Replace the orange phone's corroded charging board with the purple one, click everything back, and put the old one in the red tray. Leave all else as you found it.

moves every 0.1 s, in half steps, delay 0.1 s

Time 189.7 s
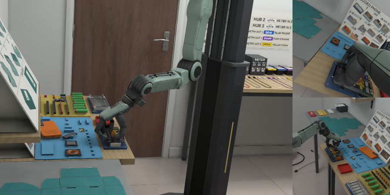C517 R478670653503599488401501484012t522534629i523578631m508552585r487548576e561607735

R500492500500498500500m500500505r500500504
R502492501500494500500
R501494503501490498500
R499496502501490498500r500500501
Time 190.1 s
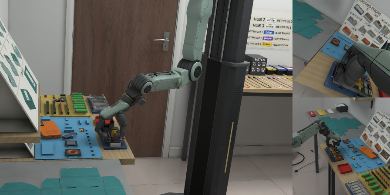C517 R479668653504599488402501479012t522534629i523578631m508552589r487548579e561607736

R499498502501492498500
R500500500
hold
hold
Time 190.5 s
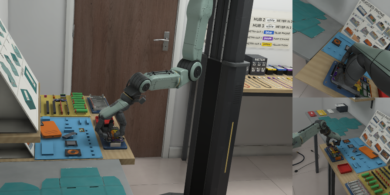C517 R479668653505599489403502476012t522534629i523578631m508552589r487548580e561607736

Rt500502500i500498500
Rt500505500i501495500
Ri501495500
Ri501494500
Ri500495500
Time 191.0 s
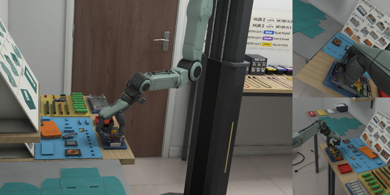C517 R479668653505599489403502476005t522539629i524572631m508552589r487548580e561607736

Rt500501500i500496500
Rt500502500
Rt500504500
Rt500505500
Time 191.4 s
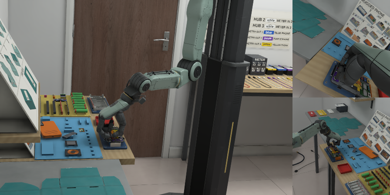C517 R479668653505599489403502476000t522541629i524569631m508552589r487548580e561607736

Rt501503498i501496498r500500499
Rt500501500i500499500r500501500
Rt500501500r500500501
Rr500500501
Ri500501500
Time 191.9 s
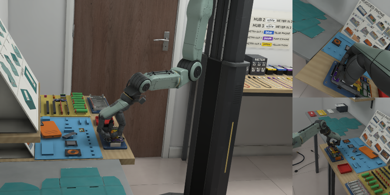C517 R479668653505599489403502476000t522545629i525568631m508552589r487548580e561607736

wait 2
R500506500
R500512500
R500512500499498502500
R500512500
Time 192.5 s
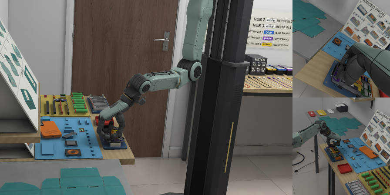C517 R479669653504599488403501475000t522545628i525568630m508552589r487548580e561607736

R500518500
R500520500t500500501
R500512500t500499501
R500502500t500503499i500497499m500500499r500500498
